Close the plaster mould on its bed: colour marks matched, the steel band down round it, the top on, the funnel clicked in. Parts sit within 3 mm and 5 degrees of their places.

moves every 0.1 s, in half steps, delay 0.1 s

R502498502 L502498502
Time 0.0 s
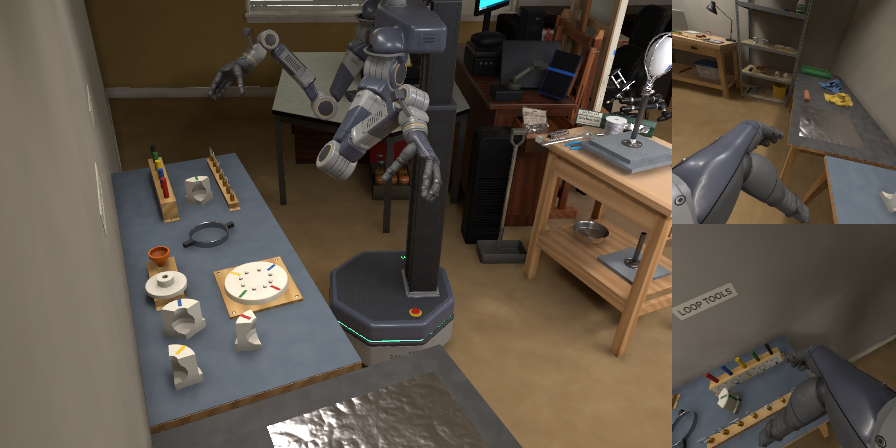C532 R406661706489563423404515525096t515488623i521606624m504606625r487607622l472604602e487686741 L538660536450570449427498568096t515512623i521394624m504394625r487393622l472396602e499679610

Lm500502500
Li498500500m500519499r500511501l500502501
Li496500500m500544485r500542494l502524507
Li495500500m502555462r502563467l506554496
Lm502541456r503551448l507561468
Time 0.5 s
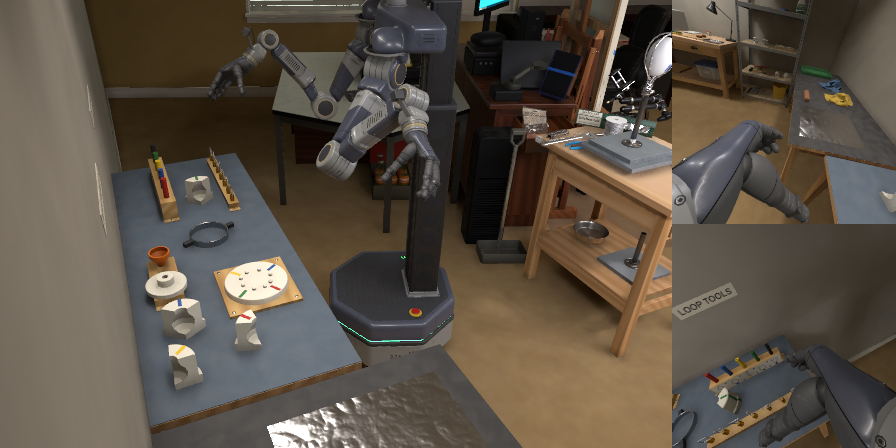C532 R406661706489563423404515525096t515488623i521606624m504606625r487607622l472604602e487686741 L538660536450570449427498568086t515512623i518395624m504427618r487422620l473411608e499679610

Li498500500m502518469l505539455
Ll501511465
Lm500501494l500499483
Lm500500495r500500495
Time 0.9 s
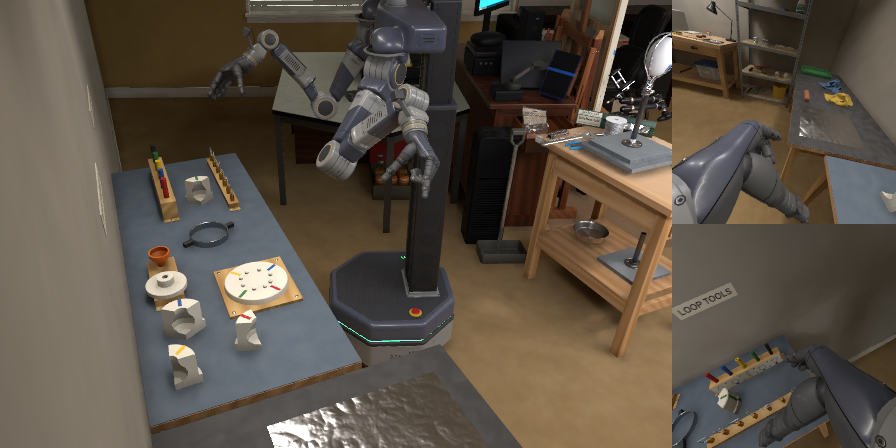C532 R406661706489563423404515525096t515488623i521606624m504606625r487607622l472604602e487686741 L538660536450570449427498568072t515512623i516395624m506456578r490460571l478461563e499679610

Rm500498500 Ll501500497
Ri498500500m500481499r500489501l500498501
Ri496500500m500456485r500458494l502476507
Ri495500500m502445462r502437467l506446496
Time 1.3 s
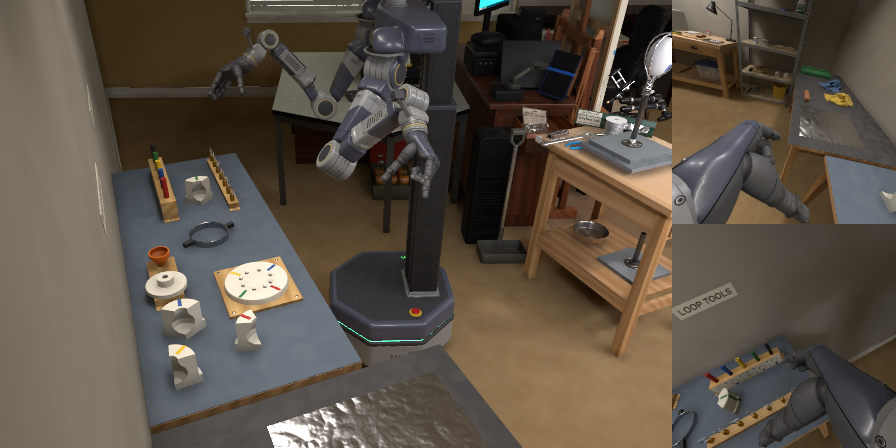C532 R406661706489563423404515525092t515488623i519606624m504584623r487590622l472598605e487686741 L538660536450570449427498568072t515512623i516395624m506456574r490460567l479461560e499679610

Rm502459456r503449447l507439468
Ri498500500m502482469r502476456l505461455
Rr501496479l501489465
Rm500499493l500501483
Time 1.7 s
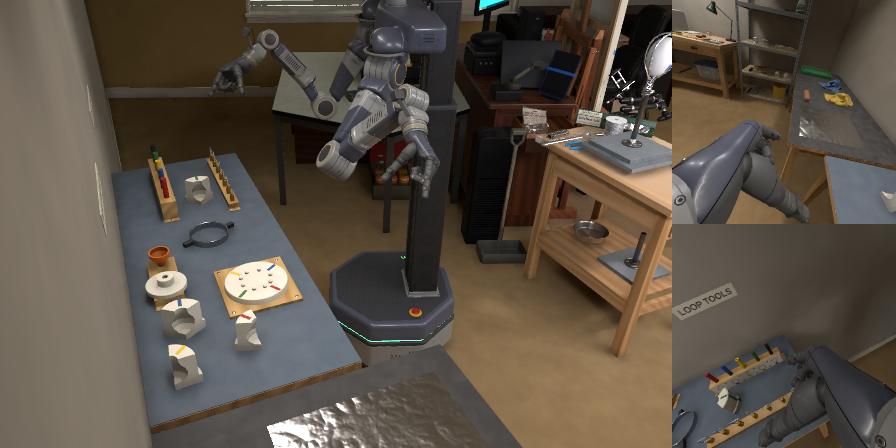C532 R406661706489563423404515525072t515488623i516604624m506544580r490539572l479538570e487686741 L538660536450570449427498568072t515512623i516395624m506456574r490460567l479461560e499679610

Rr500500498
Rr500501496l501500497 B500502501
B501508504
Rr500500498 B503517508
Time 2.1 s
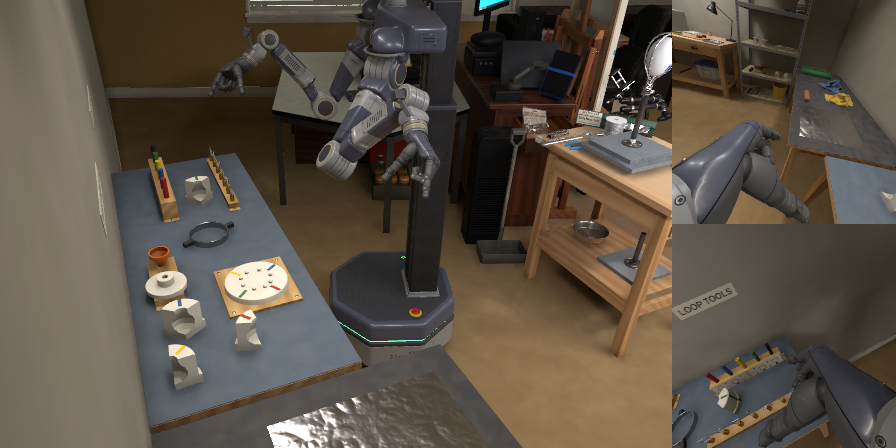C532 R405661706490563423404515525072t515488623i516605624m506544575r490540568l479539560e487686741 L539660536450570448426498568072t515512623i516395624m506456574r490460567l479461560e499679610

Rr500500499 B505526512
B506533516
B507540520
B507546523
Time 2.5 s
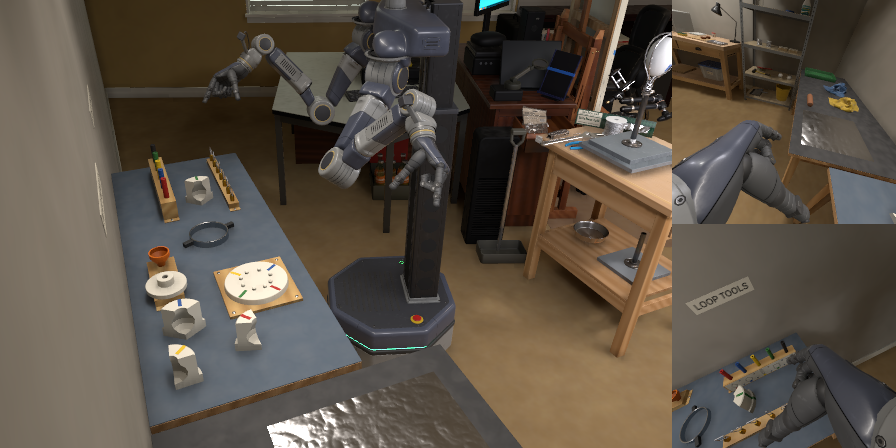C532 R404661687493563422403515521072t515488623i516605624m506543575r490540566l479539560e484686728 L544660523453570446424498565072t515512623i516395624m506456574r490460567l479461560e501679598

B508552525
B509556527
B509560529
B509562531
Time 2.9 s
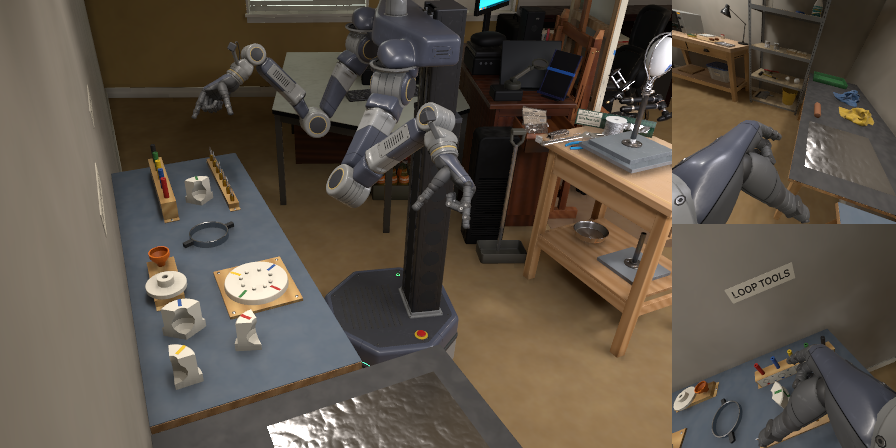C532 R403661652499563422402515513072t515488623i516605624m506543575r490540566l479539560e480686700 L556660500457570443419498558072t515512623i516395624m506456574r490460567l479461560e506679571

B510563531
B510563531
B509562530
B509560529
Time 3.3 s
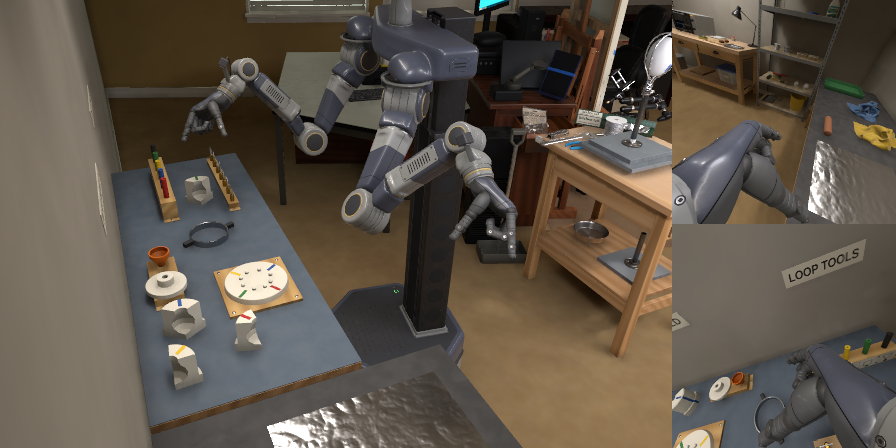C532 R406661604507563423401515503072t515488623i516605624m506543575r490540566l479539560e478686657 L574660469463570439413498549072t515512623i516395624m506456574r490460567l479461560e519679532

B509556528
B508552526
B507547523
B507541520
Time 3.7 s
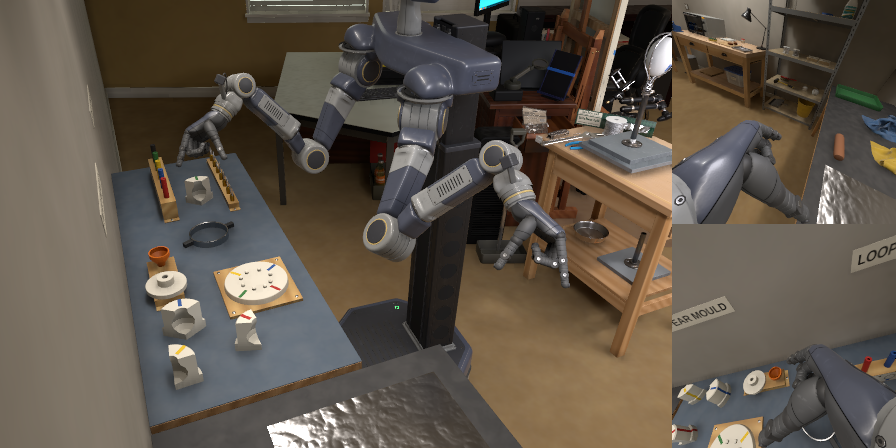C532 R412661573513563423401515496072t515488623i516605624m506543575r490540566l479539560e479686634 L589660450468570436410498543072t515512623i516395624m506456574r490460567l479461560e528679512

B506533517
B505526513
B503518509
B502510505
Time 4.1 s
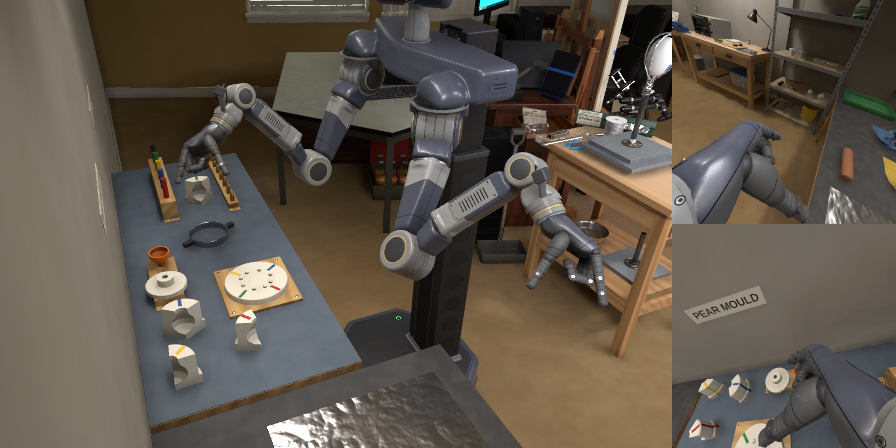C532 R416661552516563424402515491072t515488623i516605624m506543575r490540566l479539560e480686615 L599660438471570435408498539072t515512623i516395624m506456574r490460567l479461560e536679495

hold
hold
hold
hold
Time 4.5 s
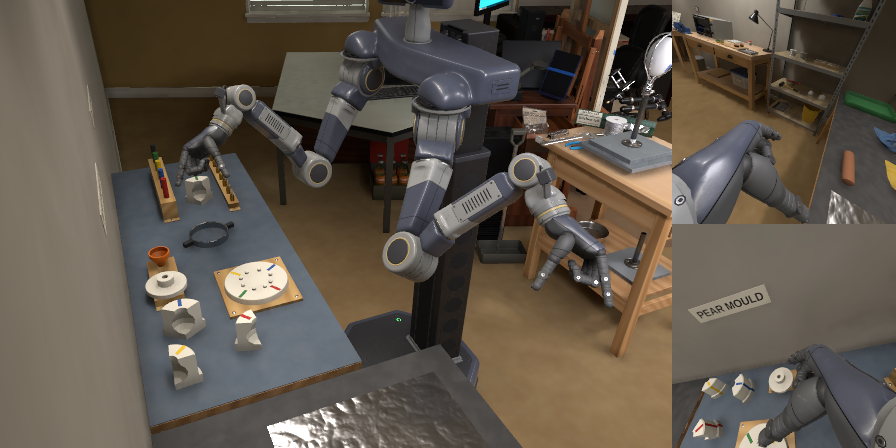C532 R417661551517563424402515491072t515488623i516605624m506543575r490540566l479539560e481686612 L600660438471570434408498538072t515512623i516395624m506456574r490460567l479461560e538679492

hold
hold
hold
hold
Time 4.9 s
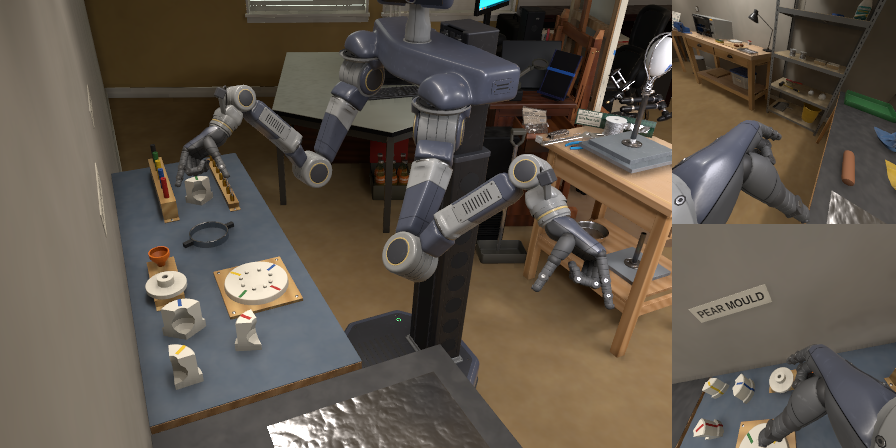C532 R417661550517563424402515490072t515488623i516605624m506543575r490540566l479539560e481686612 L600660437471570435408498538072t515512623i516395624m506456574r490460567l479461560e538679493

R497504520502506500500t500503501i500497501
R492512538504514502500t500511501i500489501
R487520557508524502500t500511501i500489501
R485524571510530502500t500512500i500487500
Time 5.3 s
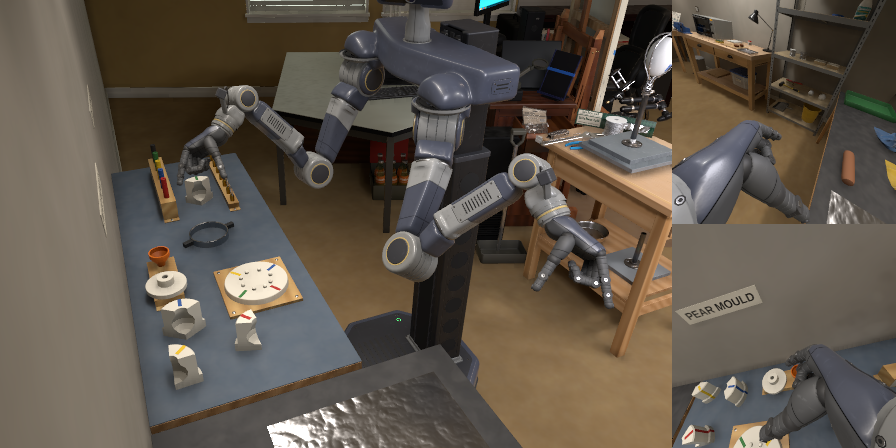C532 R415663555511565424401514498061t515495625i516597625m506543575r490540566l479539560e482687613 L600660437471570435408498538072t515512623i516395624m506456574r490460567l479461560e538679493

R482526579512532503500t500511500i500487500
R480528583512532503500t500513500i500487500
R480530581512532503500t500503500i500498500
R480530579514534501500t501517499i501486499m500500498r500500498l500500499
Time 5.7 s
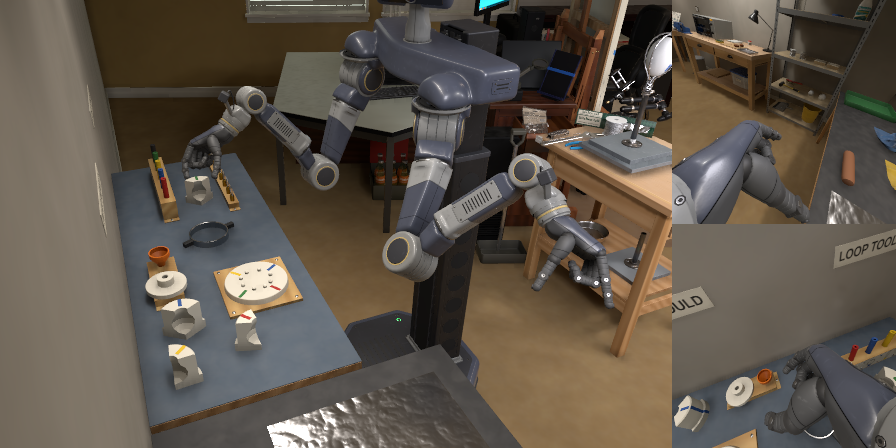C532 R410670573492571430403511523039t515509624i516582625m506543575r490540566l479539560e486692618 L600660437471570435408498538072t515512623i516395624m506456574r490460567l479461560e538679493

R480528579514534501500t500502500i500496500m500500499r500501500
R480530579512534499500t499503500
R478530581512534499500t500509499i500491499r500501500
R478530581512532499500t500501500i499501500m500500501r500499500l500500501
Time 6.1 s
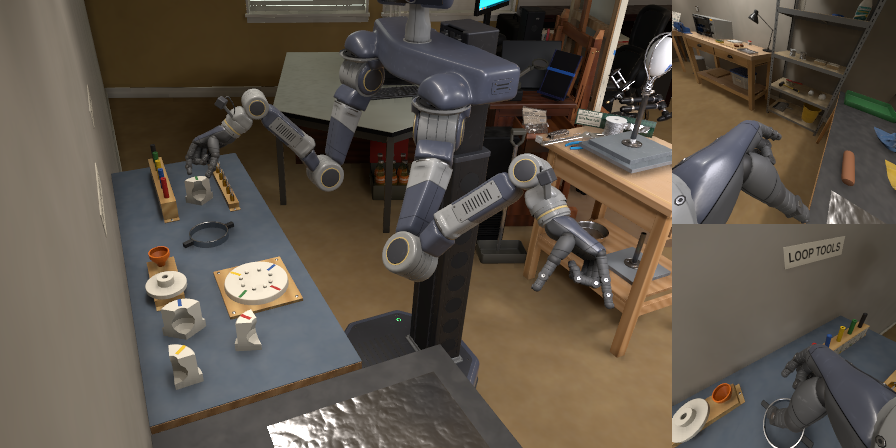C532 R405677590475577442413508548031t515514624i516577625m506543574r490541566l479539559e490695622 L600660437471570435408498538072t515512623i516395624m506456574r490460567l479461560e538679493

R478530579512532497500r500499500
R478532577512534497500
R478532577512534497500
R478532577510534494500
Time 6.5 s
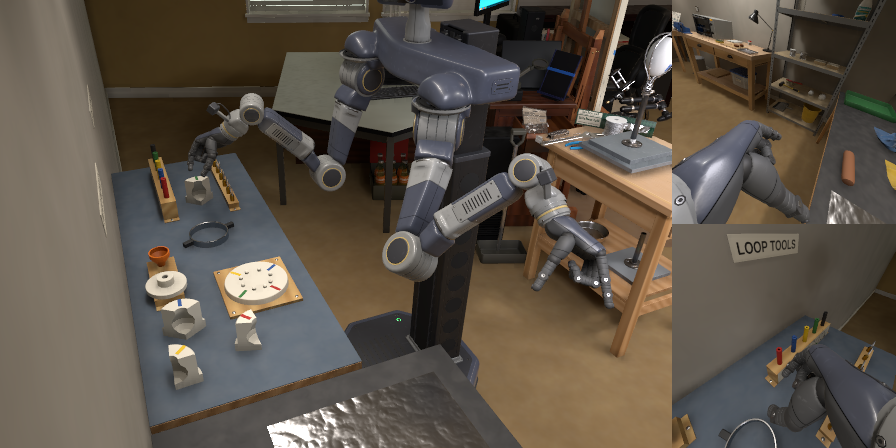C532 R399684608464583457428504569030t515516624i515577625m506543574r490540566l479539560e491696625 L600660437471570435408498538072t515512623i516395624m506456574r490460567l479461560e538679493

R478534577510534494500
R478534577510534494500
R478536575510532492500
R481534569510530492500
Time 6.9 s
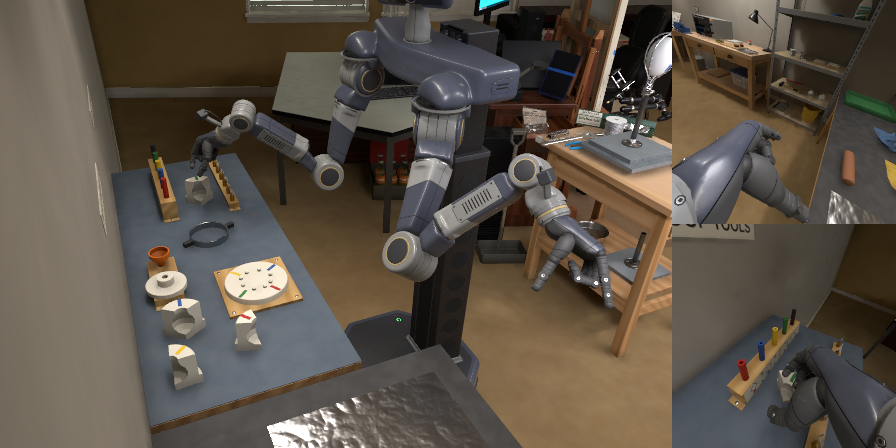C532 R394692625459587474448501585030t515516624i515578625m506543574r490540566l479539560e490696626 L600660437471570435408498538072t515512623i516395624m506456574r490460567l479461560e538679493

R485530555508526494500
R488524541506520496500
R493518526502512498500
R497512512502506498500
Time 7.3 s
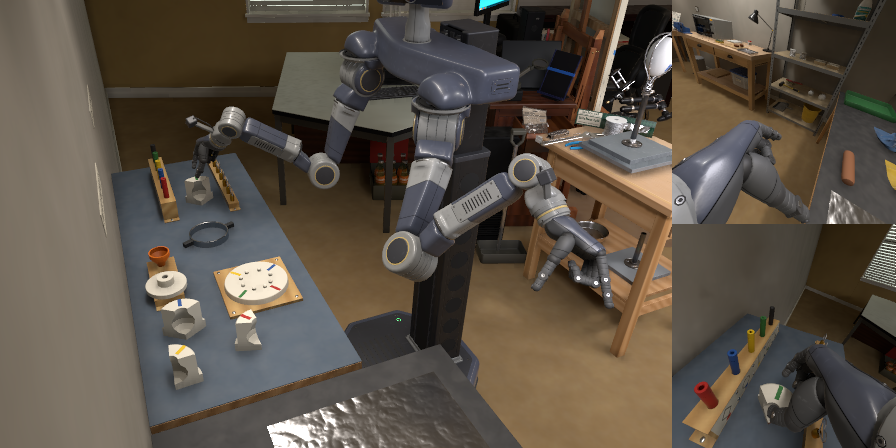C532 R390699637459590486464498593030t515516624i515578625m506543574r490540566l479539560e488695626 L600660437471570435408498538072t515512623i516395624m506456574r490460567l479461560e538679493

hold
hold
R502500502
R502500502
hold
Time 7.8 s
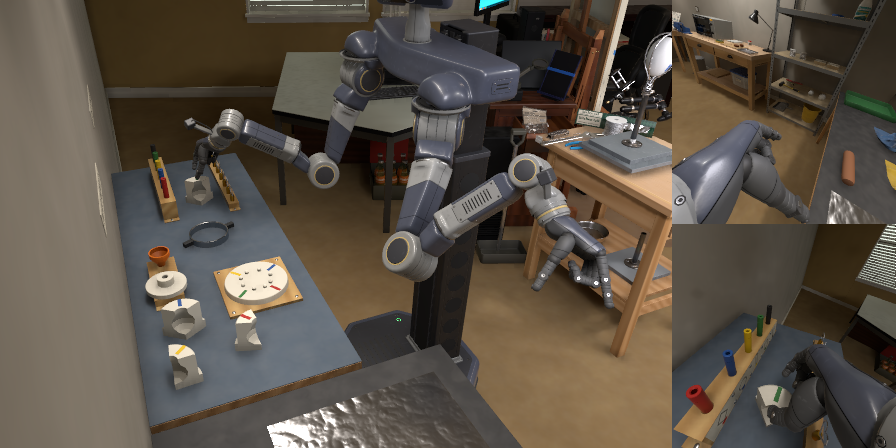C532 R390700637460591487465498594030t515516624i515578625m506543574r490540566l479539560e487695626 L600660437471570435408498538072t515512623i516395624m506456574r490460567l479461560e538679493

hold
hold
R502498504
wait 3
R502512502
R502524500
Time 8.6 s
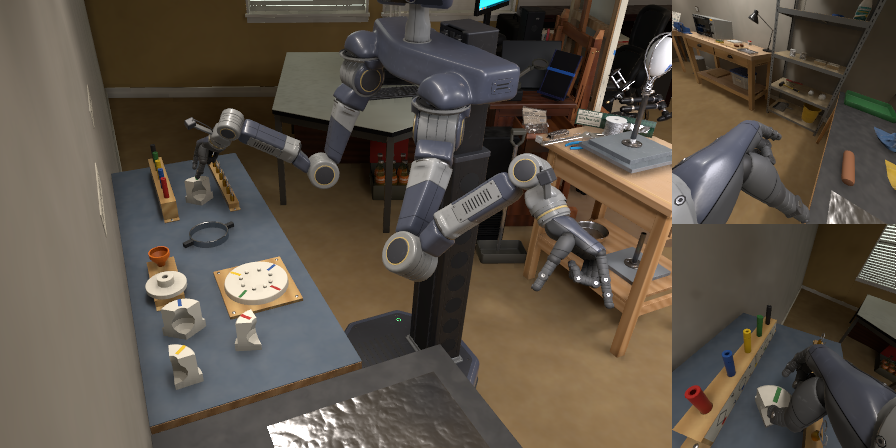C532 R390699637460591487465498594030t515516624i515578625m506543574r490540566l479539560e488695626 L600660438471570435408498538072t515512623i516395624m506456574r490460567l479461560e538679493

R502528500
R502526502t500504500i500496500
R502518502i500497500m500500499l500500499
R502512502t500509499i501492499m500500498r500501498l500500498
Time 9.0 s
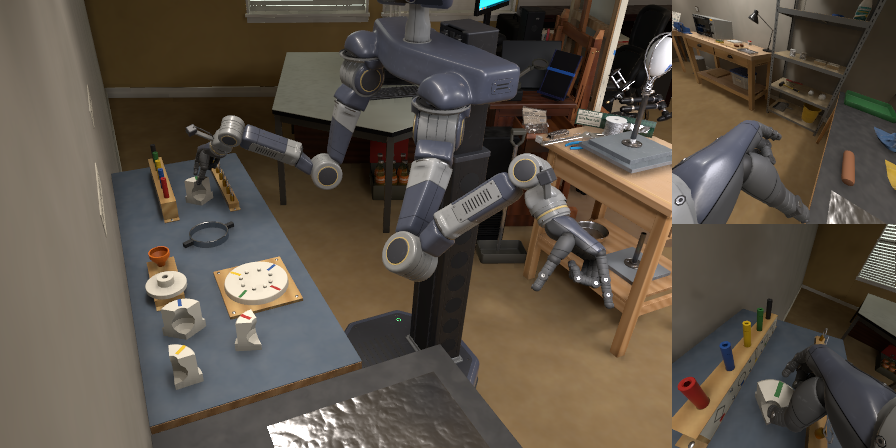C532 R390705637460591487465498594029t515516624i515577625m506543574r490540566l479539560e490696627 L600660437471570435408498538072t515512623i516395624m506456574r490460567l479461560e538679493

Rt500501500i500499500m501500500r500501500l501500500
Rt500506499i500494499m500500499r500500499l501500499
Rt500508499i500492499m500500497r500500497l501500497
R500500502t501513498i502487498r500500497l501500497
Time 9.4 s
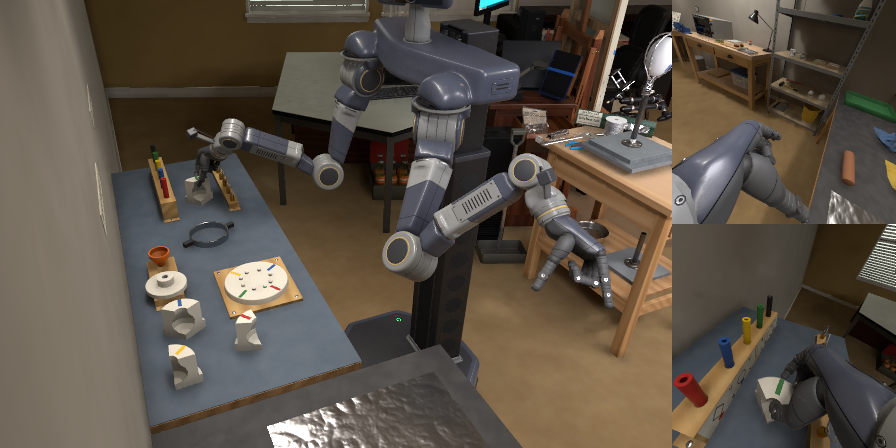C532 R390707637460591487465498594021t515522624i515572625m506543573r490540565l479539559e491696628 L600660437471570435408498538072t515512623i516395624m506456574r490460567l479461560e538679493

Rt501513497i502488497m500500497r500500497
Rm500500497r500500497l500500498
Rt501514497i501486497m500500497l500500498
Rm500500497r500500497l500500498
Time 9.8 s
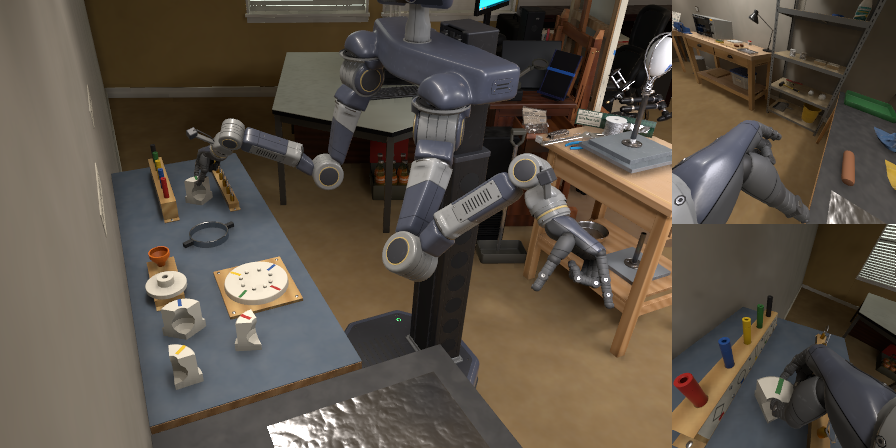C532 R390707637460591487465498594016t515525624i516569625m506543569r490540561l479539556e491696628 L600660437471570435408498538072t515512623i516395624m506456574r490460567l479461560e538679493

Rm500500497r500501497l500501498
Rm500500497l500501498
hold
R502498502m500501498r499501498l500501498
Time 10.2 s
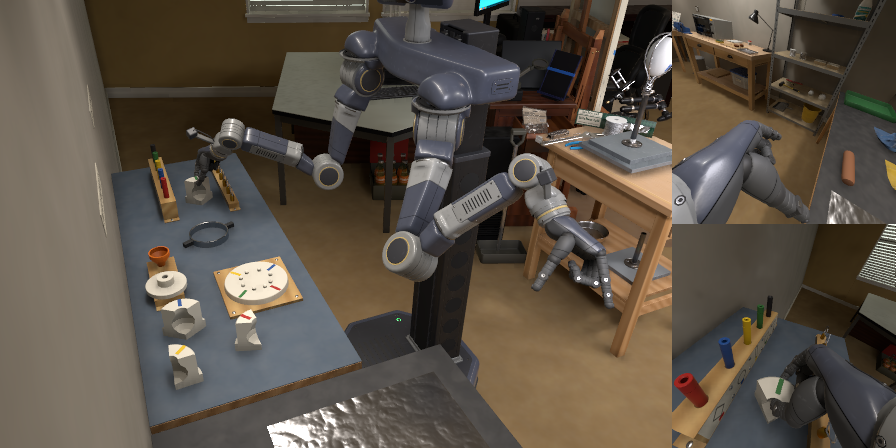C532 R390707637459591487465498594016t515525624i515568625m506543565r491541558l479540553e491696628 L600660437471570435408498538072t515512623i516395624m506456574r490460567l479461560e538679493

R502490502
R502480498498496500500
R509470484498486502500t502514497m500501499r500502499l500501500
R515466469500476502500
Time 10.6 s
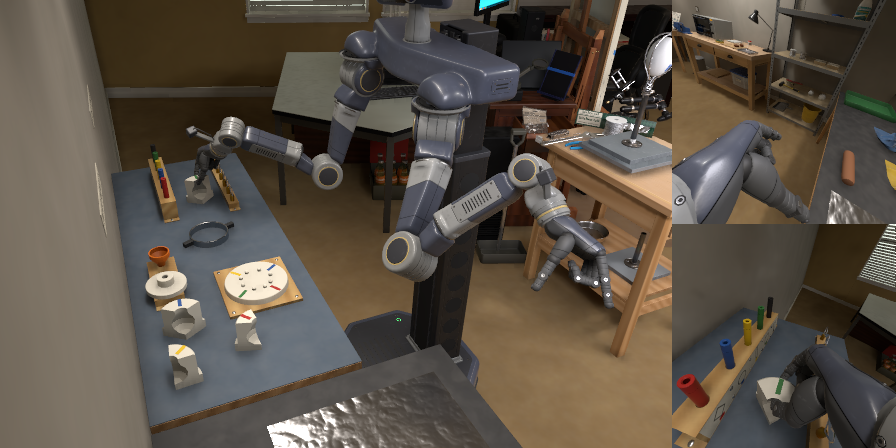C532 R390705637460591486464498593017t515525624i515569625m506544563r490542556l478541551e490696627 L600660438471570435408498538072t515512623i516395624m506456574r490460567l479461560e538679493

R522468453500468500500
R527474443500464500500
R527480439500464500500
R527484437500464500500
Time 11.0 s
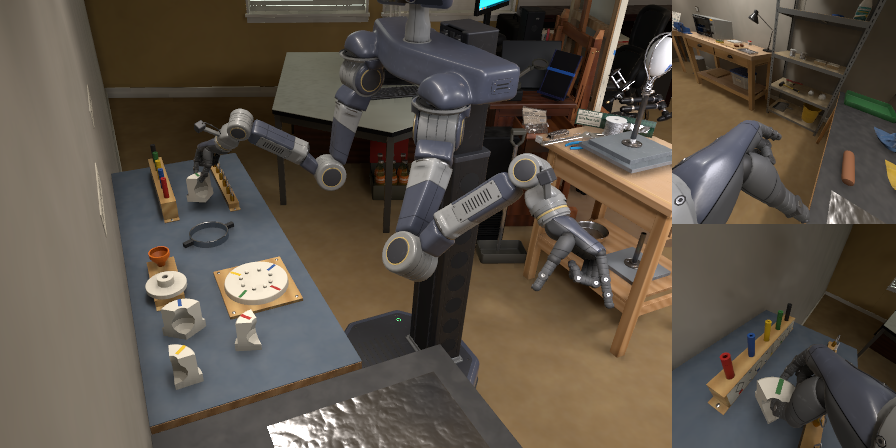C532 R395698627463590478444498583017t515525624i515569625m506545563r490543556l478542551e493697628 L600660438471570435408498538072t515512623i516395624m506456574r490460567l479461560e538679493

R527486437500464500500
R527488437498464500500
R527490435498464500500
R527490437500464500500
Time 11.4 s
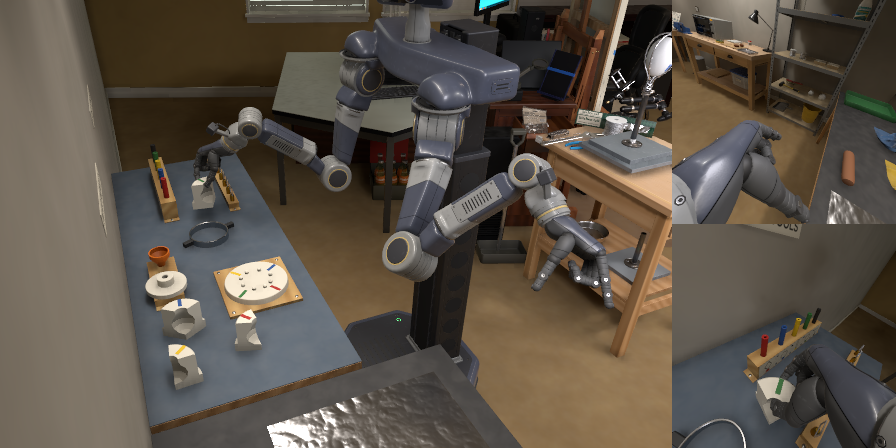C532 R401696612471590469424498564017t515525624i515569625m506545563r490543556l478542551e496698628 L600660437471570435408498538072t515512623i516395624m506456574r490460567l479461560e538679493

R527492437500464500500
R529492435498462500500
R529492437498462500500
R527492437500464500500
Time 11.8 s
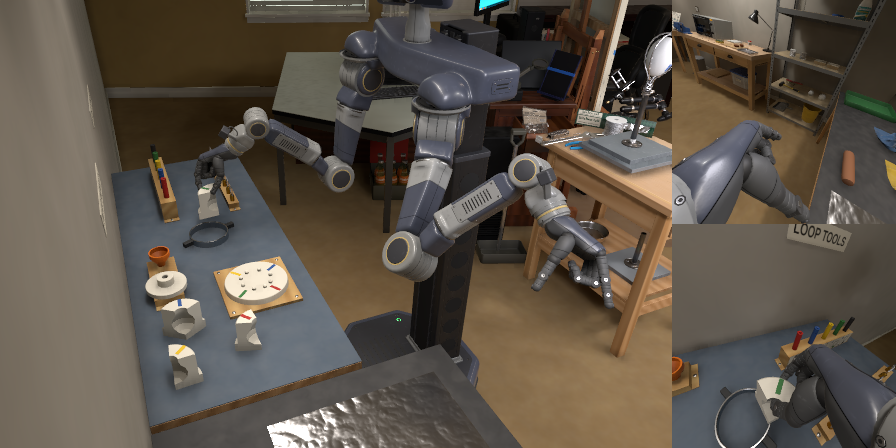C532 R407694597481590462409498541017t515525624i515569625m506545563r490543556l478542551e498699629 L600660437471570435408498538072t515512623i516395624m506456574r490460567l479461560e538679493

R527494435500464500500
R527496435500464500500
R527494435498464500500
R527494435498464500500
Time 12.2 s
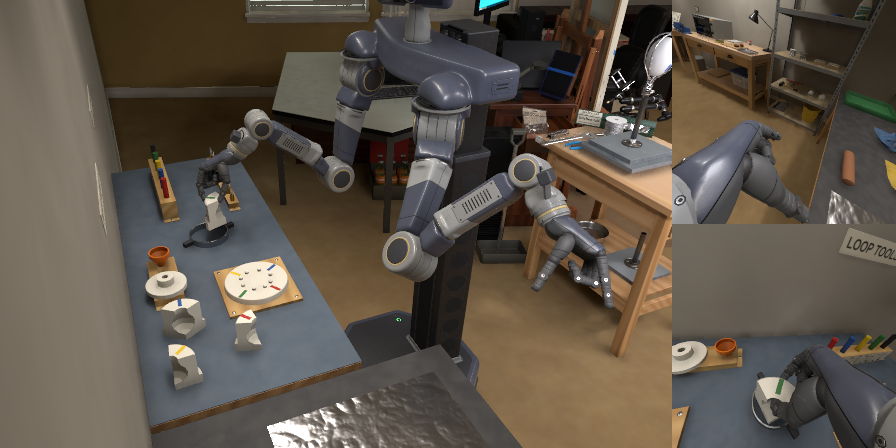C532 R413693582492591459401498514017t515525624i515569625m506545563r490543556l478542551e497698628 L600660437471570435408498538072t515512623i516395624m506456574r490460567l479461560e538679493

R527496437500464500500
R527496437500464500500
R527496435498464500500
R527498435498464500500
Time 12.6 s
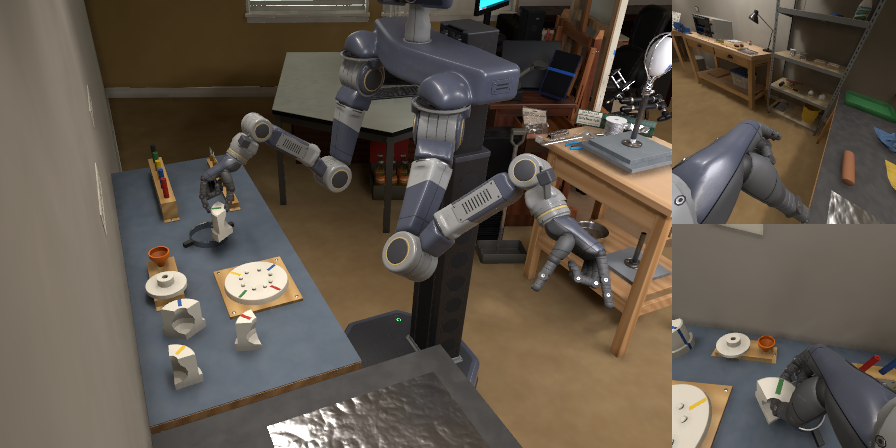C532 R420693567504591458401498486017t515525624i515569625m506545563r490543556l478542551e495697625 L600660437471570435408498538072t515512623i516395624m506456574r490460567l479461560e538679493

R527498435498464500500t503514496
R529498435500464500500
R529498435500464502500
R529498435498464500500
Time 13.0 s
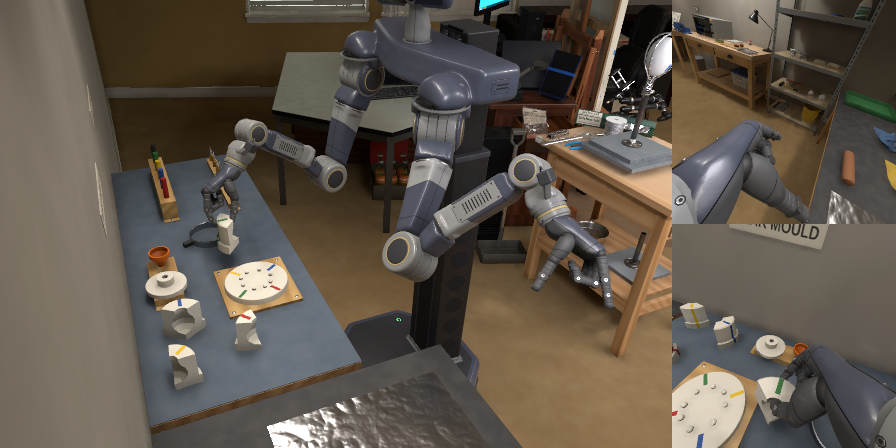C532 R427693550517591461410498456017t516525624i515569625m506545563r490543556l478542551e490694621 L600660437471570435408498538072t515512623i516395624m506456574r490460567l479461560e538679493

R527498435498464500500
R529500435498464500500
R529502435500464500500
R529502435500464500500
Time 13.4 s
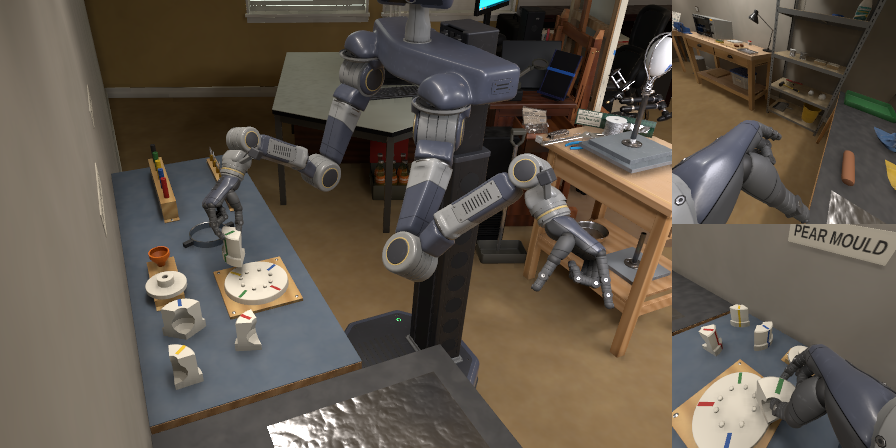C532 R433693537526590466423498436017t516525624i515569625m506545563r490543556l478542551e486691616 L600660437471570435408498538072t515512623i516395624m506456574r490460567l479461560e538679493

R531502435498466500500
R531504441498468500500
R526506453498472502500
R520508467498480502500
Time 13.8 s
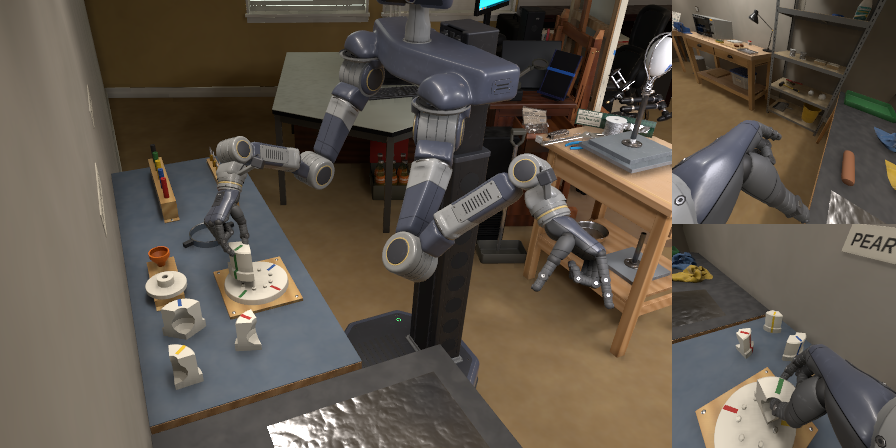C532 R441695522535590475446498416017t516525624i515569625m506545563r490543556l478542551e481685608 L600660437471570435408498538072t515512623i516395624m506456574r490460567l479461560e538679493

R515506483500488500500
R510504496500492500500
R504502502
hold
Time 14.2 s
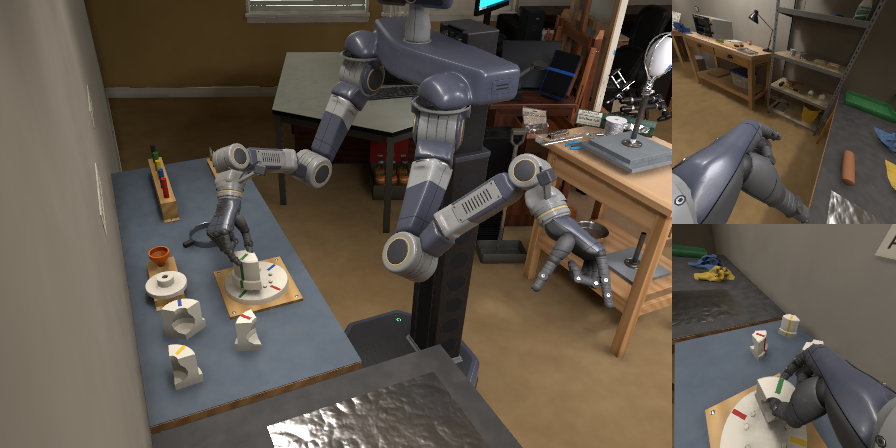C532 R443696518537591479453498412017t516525624i515569625m506545563r490543556l478542551e480683607 L600660437471570435408498538072t515512623i516395624m506456574r490460567l479461560e538679493

hold
hold
R502504508496498500500
R501508512494496500500
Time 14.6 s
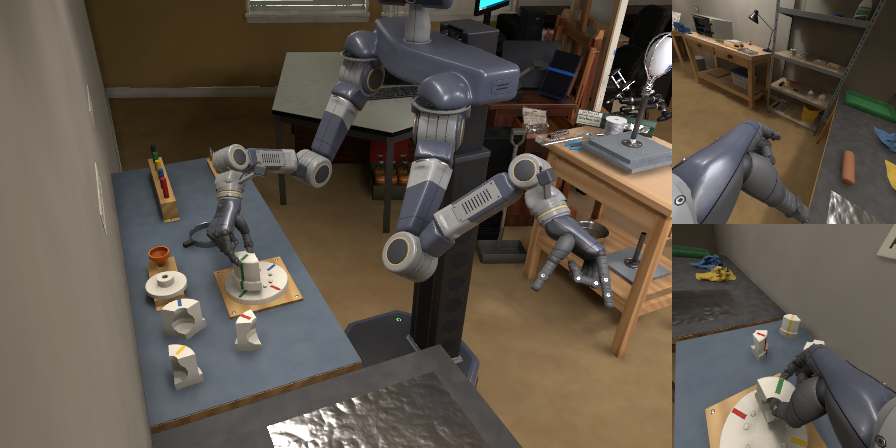C532 R443697518537590478453498412017t516525624i515569625m506545563r490543556l478542551e480683607 L600660437471570435408498538072t515512623i516395624m506456574r490460567l479461560e538679493

R501510512
R502510508
R502512504t501513497
R500510502
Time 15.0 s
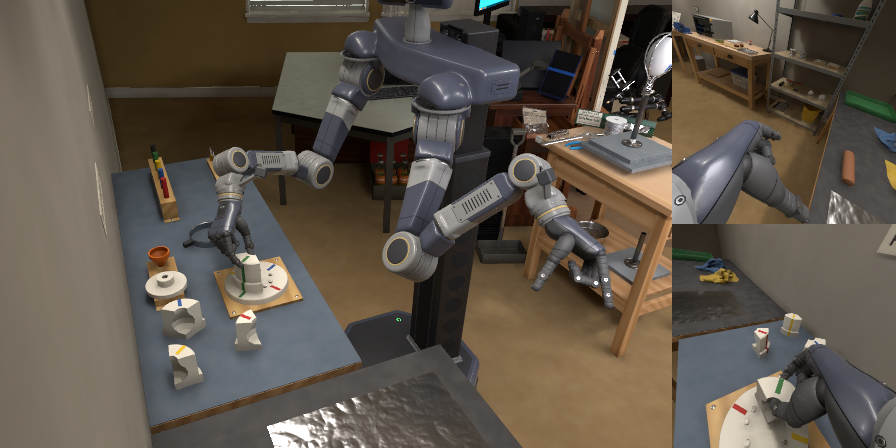C532 R443700520537590477455496411017t516525624i515569625m506545563r490543556l478542551e482686609 L600660437471570435408498538072t515512623i516395624m506456574r490460567l479461560e538679493

hold
hold
Rt501510498i501489497
Rt500503499i500496499
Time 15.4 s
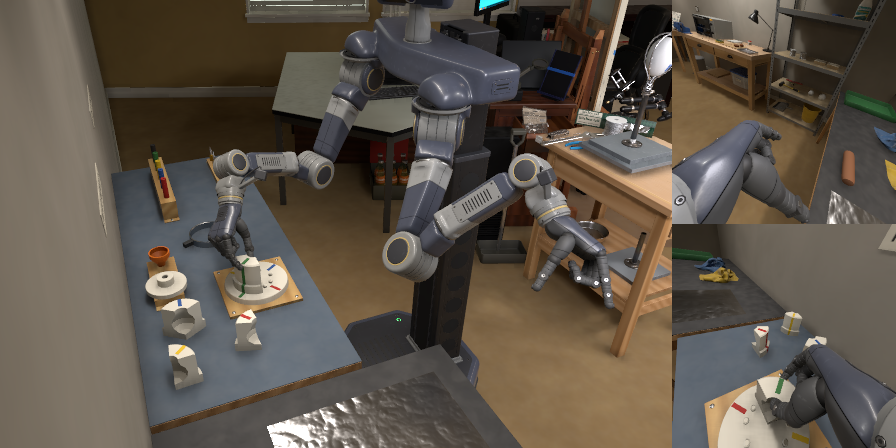C532 R443701520537590477455495411017t516525624i515569625m506545563r490543556l478542551e482686609 L600660437471570435408498538072t515512623i516395624m506456574r490460567l479461560e538679493

R502498502t500499500i500501500
Rt500498500i500502500
Rt500497500i500503500
Rt500497500i500503500
Rt500497500m500500501
Ri500502500m500499505r500499502l500500503
R502494504t500498500m500499506r500498506l501498505 L498500504t500496501i500504501
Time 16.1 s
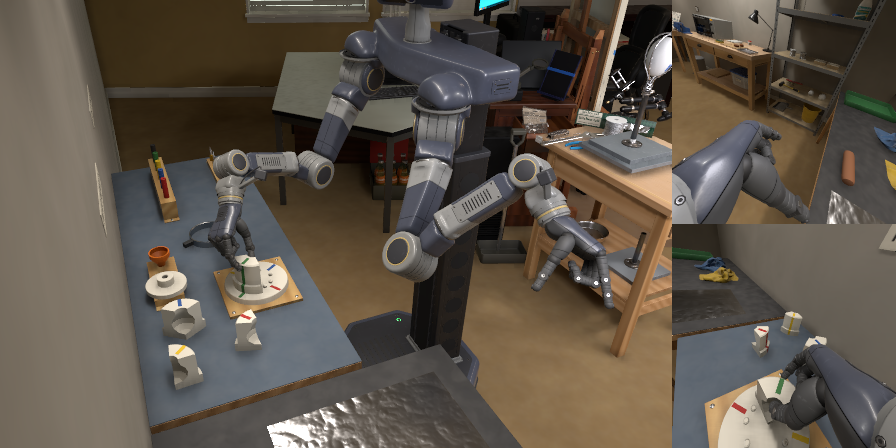C532 R443701520537590477455496411023t515521624i515573625m506545563r490543556l478542551e482686609 L600660437471570435408498538072t515512623i516395624m506456574r490460567l479461560e538679493

R500478508m500500506r500498504l500499503 L482502507500502500500t500488501i500511501
R497464516498504500500t500504500i500496500m500499508r500498508l501498506 L459504514502506498500i500511501
R490458546498516500500m500499506 L435510521504508498500t500487500i500514500
R482462579498526498500i500496500 L415514526504512498500t500488500i500513500
